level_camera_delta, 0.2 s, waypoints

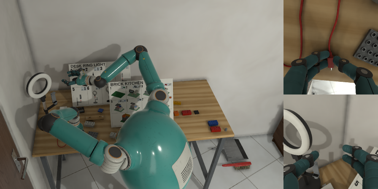R -424 1101 1373, -92 17 36, 36 -3 93, 49, tips 0 -34 146, 12 33 146, -12 32 146. L -353 1399 1129, 0 100 -1, 98 0 21, 7, tips 0 13 145, 12 -11 146, -12 -12 147. Base. Camera 1416, 2 67 75, 100 -3 0

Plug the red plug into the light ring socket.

R500500500500500500501t500500500i500500500m500500500 L500500500500500500493t500491496i500506497m500508497 B500500500
